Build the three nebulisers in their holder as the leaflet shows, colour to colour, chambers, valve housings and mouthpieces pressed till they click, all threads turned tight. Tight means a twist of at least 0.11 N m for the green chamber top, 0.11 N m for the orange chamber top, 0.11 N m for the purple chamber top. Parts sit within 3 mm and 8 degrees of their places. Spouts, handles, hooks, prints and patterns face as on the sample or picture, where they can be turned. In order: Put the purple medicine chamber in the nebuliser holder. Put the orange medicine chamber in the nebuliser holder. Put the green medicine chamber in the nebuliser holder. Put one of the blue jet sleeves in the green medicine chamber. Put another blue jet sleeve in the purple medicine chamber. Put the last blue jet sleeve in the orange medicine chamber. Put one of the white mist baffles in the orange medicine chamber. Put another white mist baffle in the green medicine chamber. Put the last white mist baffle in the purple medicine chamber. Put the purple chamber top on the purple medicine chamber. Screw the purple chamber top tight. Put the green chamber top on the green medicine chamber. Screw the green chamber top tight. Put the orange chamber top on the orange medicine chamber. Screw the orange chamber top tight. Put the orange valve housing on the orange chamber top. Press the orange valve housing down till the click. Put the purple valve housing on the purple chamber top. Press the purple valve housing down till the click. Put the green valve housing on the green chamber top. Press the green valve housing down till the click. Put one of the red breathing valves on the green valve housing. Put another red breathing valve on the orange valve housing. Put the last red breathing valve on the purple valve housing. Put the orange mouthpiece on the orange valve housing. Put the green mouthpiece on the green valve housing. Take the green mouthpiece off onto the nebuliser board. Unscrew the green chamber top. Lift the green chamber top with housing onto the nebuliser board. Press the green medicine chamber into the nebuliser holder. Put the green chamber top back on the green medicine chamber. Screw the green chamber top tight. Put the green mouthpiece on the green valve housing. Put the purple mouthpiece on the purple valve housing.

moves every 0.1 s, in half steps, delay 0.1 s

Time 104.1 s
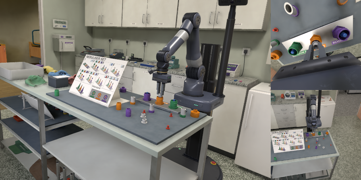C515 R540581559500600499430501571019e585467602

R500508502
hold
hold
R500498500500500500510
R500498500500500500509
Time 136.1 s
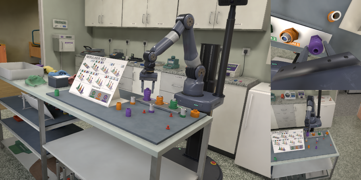C515 R521584576500600500400500505054e576469607

R500500500500394500500
R500500500500392500500
R500498500500394500500
R500498502500396500500
R500500502500396500500
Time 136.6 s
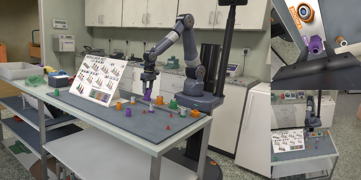C515 R521584576500600500441500419054e576469607

R502500502500396500500
R502500500500414500500
R500498500500436500500
R500500500500464500500
R500500502498488500500
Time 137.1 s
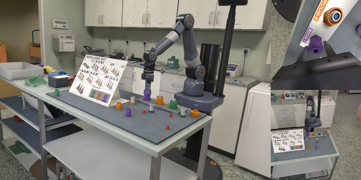C515 R521584576500600500514500401054e576469607

hold
R500498502500500500500
hold
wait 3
R502500500
R502500500500500500497
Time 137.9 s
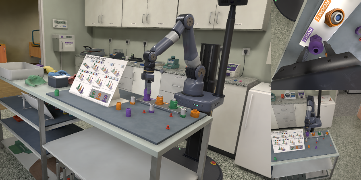C515 R521584576500600500516500401054e576469607

R502498500500500500496
hold
hold
hold
R500500500500500500497
hold
